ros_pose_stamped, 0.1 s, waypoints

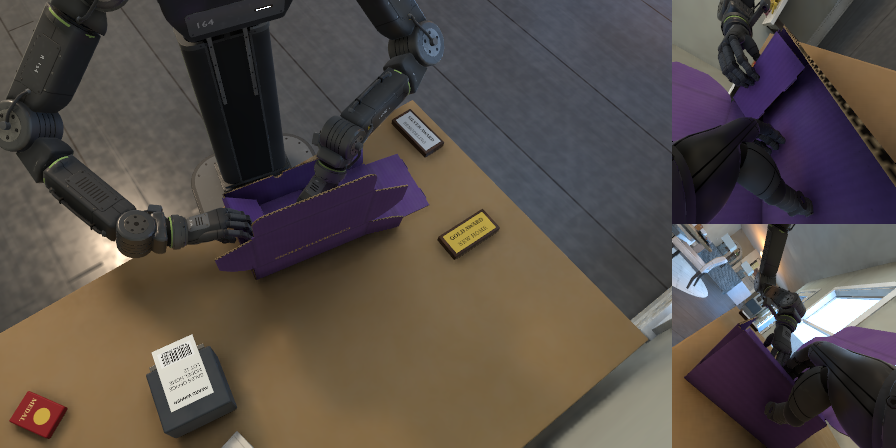R 440 -133 65, 18 54 -82, -2 84 55, 34, tips 13 16 104, 18 62 105, 3 63 105, -10 63 102, -23 65 92. L 441 29 14, 20 6 -98, -35 94 -1, 73, tips 13 4 105, 17 -82 105, 3 -81 105, -11 -81 102, -23 -82 89. Base. Camera 970 -151 1038, -43 19 -88, 38 92 1
right_pose: {position: {x: 0.4405, y: -0.1330, z: 0.0648}, orientation: {x: 0.015, y: 0.954, z: 0.286, w: 0.092}}
right_gripper: {position: 0.0336}
right_thumb: {thumb_x: 0.0129, thumb_y: 0.0163, thumb_z: 0.1042}
right_index: {index_x: 0.0177, index_y: 0.0620, index_z: 0.1048}
right_middle: {middle_x: 0.0035, middle_y: 0.0630, middle_z: 0.1053}
right_ring: {ring_x: -0.0103, ring_y: 0.0629, ring_z: 0.1024}
right_little: {little_x: -0.0229, little_y: 0.0645, little_z: 0.0918}
left_pose: {position: {x: 0.4412, y: 0.0294, z: 0.0142}, orientation: {x: -0.177, y: 0.978, z: 0.013, w: 0.107}}
left_gripper: {position: 0.0726}
left_thumb: {thumb_x: 0.0128, thumb_y: 0.0038, thumb_z: 0.1046}
left_index: {index_x: 0.0175, index_y: -0.0817, index_z: 0.1048}
left_middle: {middle_x: 0.0034, middle_y: -0.0812, middle_z: 0.1050}
left_ring: {ring_x: -0.0106, ring_y: -0.0809, ring_z: 0.1024}
left_little: {little_x: -0.0229, little_y: -0.0818, little_z: 0.0888}
base: {forward: 0.0000, left: 0.0000, turn_left: 0.000}

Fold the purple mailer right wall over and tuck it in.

right_pose: {position: {x: 0.4409, y: -0.1341, z: 0.0598}, orientation: {x: 0.015, y: 0.956, z: 0.279, w: 0.091}}
right_gripper: {position: 0.0286}
right_thumb: {thumb_x: 0.0129, thumb_y: 0.0158, thumb_z: 0.1046}
right_index: {index_x: 0.0180, index_y: 0.0537, index_z: 0.1039}
right_middle: {middle_x: 0.0042, middle_y: 0.0606, middle_z: 0.1054}
right_ring: {ring_x: -0.0104, ring_y: 0.0634, ring_z: 0.1023}
right_little: {little_x: -0.0228, little_y: 0.0649, little_z: 0.0918}
left_pose: {position: {x: 0.4420, y: 0.0311, z: 0.0046}, orientation: {x: -0.176, y: 0.979, z: 0.019, w: 0.104}}
left_gripper: {position: 0.0749}
left_thumb: {thumb_x: 0.0153, thumb_y: 0.0061, thumb_z: 0.1044}
left_index: {index_x: 0.0204, index_y: -0.0833, index_z: 0.1047}
left_middle: {middle_x: 0.0036, middle_y: -0.0808, middle_z: 0.1050}
left_ring: {ring_x: -0.0106, ring_y: -0.0811, ring_z: 0.1024}
left_little: {little_x: -0.0228, little_y: -0.0819, little_z: 0.0888}
base: {forward: -0.0001, left: 0.0000, turn_left: -0.001}
